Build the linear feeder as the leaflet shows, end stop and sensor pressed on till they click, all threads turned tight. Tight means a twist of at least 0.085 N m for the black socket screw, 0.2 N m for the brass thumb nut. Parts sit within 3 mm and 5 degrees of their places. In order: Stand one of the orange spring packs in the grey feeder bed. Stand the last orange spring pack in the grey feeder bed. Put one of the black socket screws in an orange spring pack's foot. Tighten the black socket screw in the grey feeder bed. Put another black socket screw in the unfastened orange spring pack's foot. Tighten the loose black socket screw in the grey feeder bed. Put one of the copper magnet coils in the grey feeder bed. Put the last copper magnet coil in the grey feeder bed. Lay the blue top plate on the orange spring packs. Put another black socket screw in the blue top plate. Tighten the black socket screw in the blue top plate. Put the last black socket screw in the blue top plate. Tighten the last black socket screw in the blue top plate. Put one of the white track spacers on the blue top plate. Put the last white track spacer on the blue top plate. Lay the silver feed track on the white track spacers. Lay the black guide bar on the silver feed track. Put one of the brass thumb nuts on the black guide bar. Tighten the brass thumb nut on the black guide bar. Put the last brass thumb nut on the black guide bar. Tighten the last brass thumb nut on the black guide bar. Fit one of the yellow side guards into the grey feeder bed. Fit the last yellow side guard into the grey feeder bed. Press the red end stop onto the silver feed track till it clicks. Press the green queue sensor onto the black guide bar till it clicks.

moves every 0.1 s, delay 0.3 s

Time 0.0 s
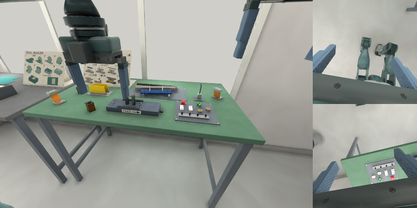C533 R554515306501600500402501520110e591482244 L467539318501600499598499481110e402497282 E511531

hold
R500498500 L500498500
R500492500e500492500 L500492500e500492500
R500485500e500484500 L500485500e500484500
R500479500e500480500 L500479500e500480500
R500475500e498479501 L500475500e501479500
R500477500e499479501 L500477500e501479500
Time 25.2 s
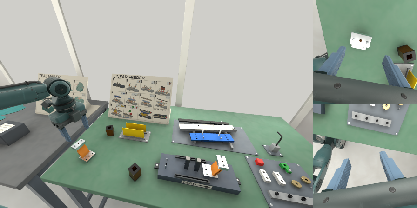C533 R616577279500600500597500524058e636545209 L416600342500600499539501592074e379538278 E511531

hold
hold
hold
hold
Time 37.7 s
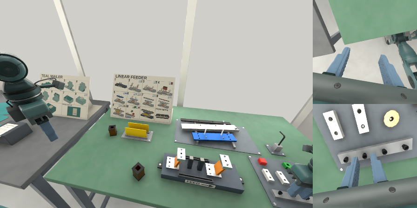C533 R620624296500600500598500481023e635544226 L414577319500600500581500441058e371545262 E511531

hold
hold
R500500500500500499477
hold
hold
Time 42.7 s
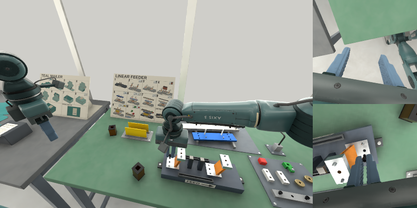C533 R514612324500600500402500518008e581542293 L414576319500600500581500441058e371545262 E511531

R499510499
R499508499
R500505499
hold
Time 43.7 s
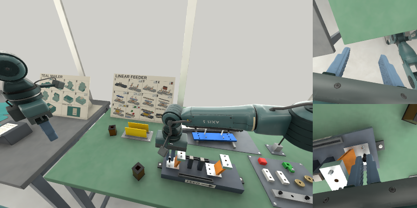C533 R513616324500600499402500518008e581544293 L414576319500600500581500441058e371545262 E511531

R500504500
R500504500
R500504500
R500504500
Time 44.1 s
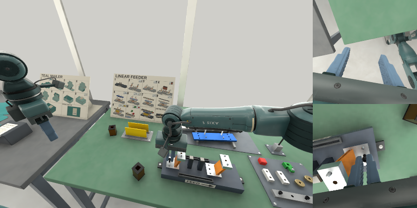C533 R513618324500600499402500518008e580545293 L414576319500600500581500441058e371545262 E511531

R500503500
R500502500e499496500
R500502500e499496500
R500501500
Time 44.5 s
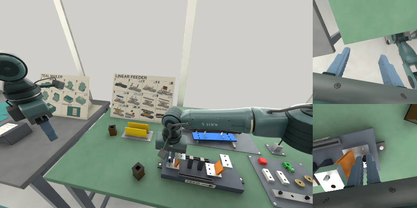C533 R513619324500600499402500518008e580546294 L414576319500600500581500441058e371545262 E511531

R500501500
hold
hold
R500500500500522500500
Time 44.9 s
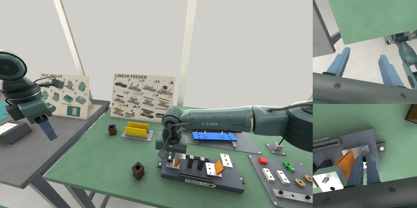C533 R514619324500600499402500518008e580544294 L414576319500600500581500441058e371545263 E511531

R500500500500543500500
R499500500500550499500
R499500500500550499500
R499500500501551500500
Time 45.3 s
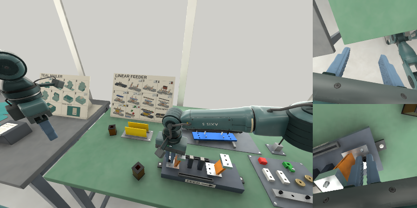C533 R514619324500600499409500540008e580544294 L414576319500600500581500441058e371545263 E511531

R499500500501551500500
R499500500500551500500
R499500500500551500500
R499500501501550500500
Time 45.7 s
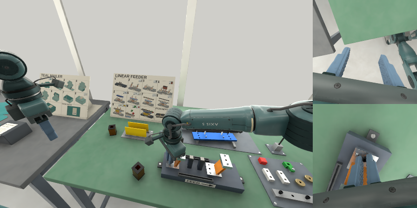C533 R514619324500600500462500593008e580544294 L414576319500600500580500441058e371545263 E511531

R499500501501550500500
R499500501500551500500
R499500501500551499500
R499500501501551499500
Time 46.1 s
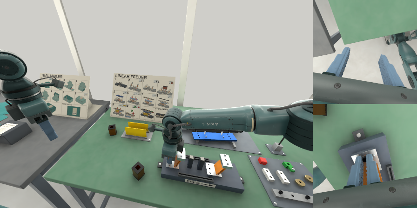C533 R514619324500600500537500593008e580543294 L414576319500600500581500441058e371545263 E511531

R499500501501551500500e499493500
R499499501501551500500
R499499502501551499500
R500499502501551499500
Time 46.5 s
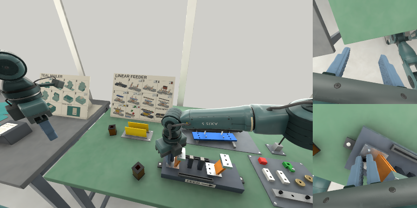C533 R514620323500600499592500540008e579543294 L414576319500600500581500441058e371545263 E511531

R500499502501550500500
R500499502501551500500
R500499502500551499500
R500499501500551499500
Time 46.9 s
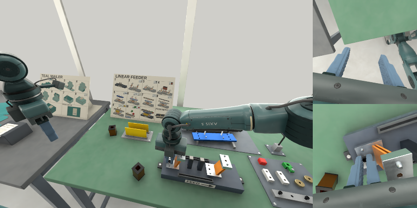C533 R513620323500600499593500464008e579542294 L414577319500600500580500441058e371545262 E511531

R500499501501551499500
R500499501501551499500
R500499501501547500500
R500499501500529500500
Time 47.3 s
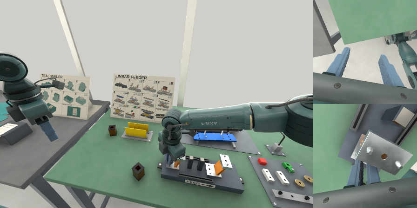C533 R513620323500600499542499409008e578541294 L414576319500600500581500441058e371545262 E511531

R500499501500510500510
R500499501500502500507
hold
hold
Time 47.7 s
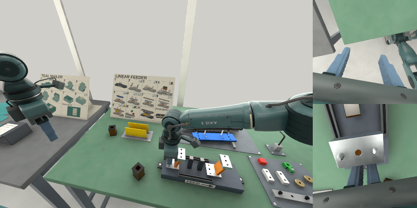C533 R513621324500600499488499401008e578540294 L414576319500600500581500441058e371545262 E511531

hold
hold
R501500499500496500500
R501500499500477500500
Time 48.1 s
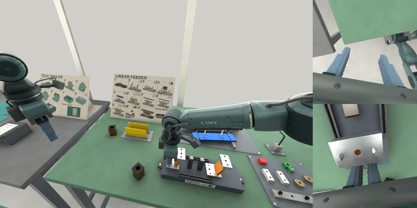C533 R513620324500600499487499401014e578540294 L414576319500600500581500441058e371545262 E511531

R500500500500457500500e500501500
R500501500500449500500
R500500500500447500500
R500500500500447501500
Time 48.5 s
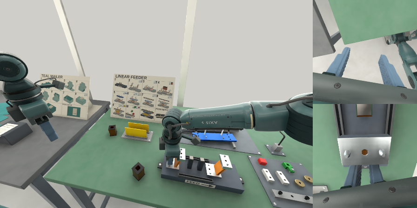C533 R514620324500600499511499401015e578540294 L414576319500600500580500441058e371545262 E511531

R500500500500447501500
R500501500500447500500
R500500500500447500500
R500500500500446500500e500500500
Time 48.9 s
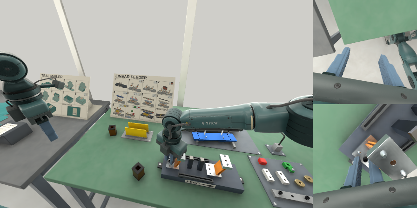C533 R514620324499600500579500439015e579541294 L414576319500600500581500441058e371545262 E511531

R500500500500447500500
R500500500500448500500
R500500500499447501500
R500500500499447501500
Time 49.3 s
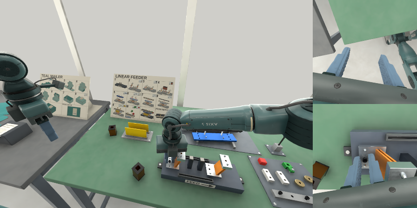C533 R514620324500600500599500516015e579543294 L414577319500600500580500441058e371546262 E511531

R500500500500447500500
R500500500500447500500
R500500500500447500500
R500500500500447501500
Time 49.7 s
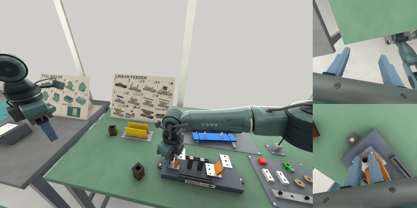C533 R513620324500600499557501582015e580544294 L414577319500600500580500441058e371545262 E511531

R500500500499447501500e500500500
R500500500500447500500
R500500500500447500500
R500500500500447500500
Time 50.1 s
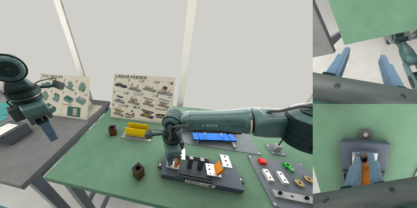C533 R513620324500600500480500598015e580545294 L414577319500600500581500441058e371545262 E511531

R500500500500448500500
R500500500499447500500
R500500500499447500500
R500500500500447501500
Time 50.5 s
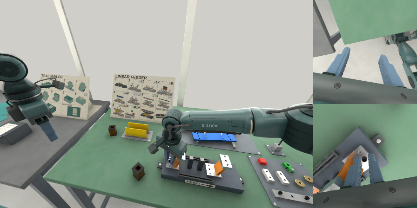C533 R513620324500600500416500554015e580546294 L414577319500600500581500441058e371545262 E511531

R500500499500447501500e500498500
R500500499500447500500
R500500500500449500500
R500500500499461500500
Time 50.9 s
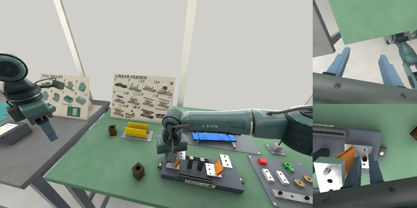C533 R514620324499600500403500476015e581547294 L414577319500600500581500441058e371545262 E511531

R500500500499476500500
R499500500500489500500
hold
hold
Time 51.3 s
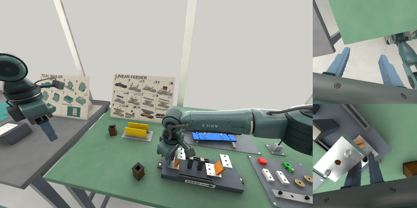C533 R514620324500600499438499422015e580546294 L414576319500600500581500441058e371545262 E511531

R500500500500500500485
hold
hold
hold
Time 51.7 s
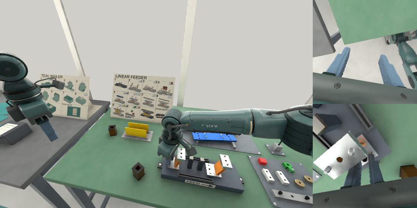C533 R513620324500600500443500418015e580547294 L414576319500600500581500441058e371545262 E511531

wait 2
R500500500500523500500
R500500500500546500500
R500500500500554500500
R500500499500554499500
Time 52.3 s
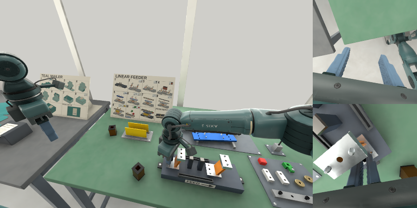C533 R513620324500600500439500421009e580547294 L414576319500600500581500441058e371545262 E511531

R500500499500554499500
R500500499500555500500e500496500
R500500499501554500500
R499500499500554499500
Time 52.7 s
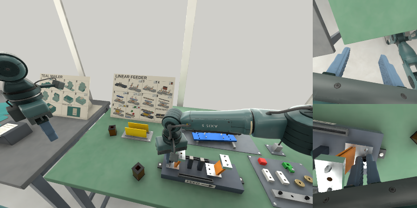C533 R513620324500600500401500490009e580547293 L414576318500600500581500441058e371545262 E511531

R499500499500554499500
R499500499500554500500
R499500500500555500500
R499500500500554500500e499497500
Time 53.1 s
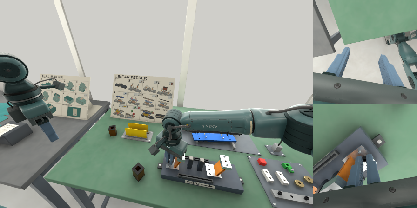C533 R514621324500600500425500566009e580546294 L414577319500600500581500441058e371546262 E511531

R499500500500554500500
R499500500500554500500
R499500500500555500500
R499500500500554500500
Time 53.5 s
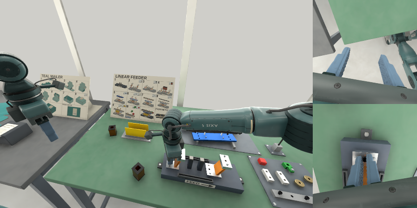C533 R514620324500600500498500600009e580545294 L414576319500600500581500441058e371545262 E511531

R499500500500554500500
R499500500500554500500e499495500
R499500501500554499500
R499499501500554499500
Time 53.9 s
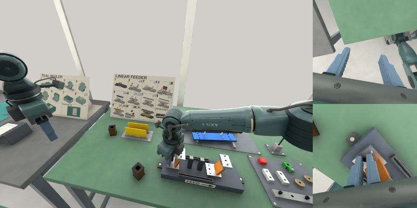C533 R514620323500600499572501569009e580544294 L414576319500600500581500441058e371545262 E511531

R499499501501555500500
R499499501501554500500
R500499501501554500500
R500499501500554499500
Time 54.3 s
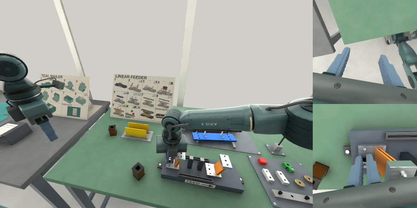C533 R513620323500600499600500494009e579543294 L414576319500600500580500441058e371545262 E511531

R500499501500554499500
R500499501501554499500e497492500
R500499501501554500500
R500499501500551500500
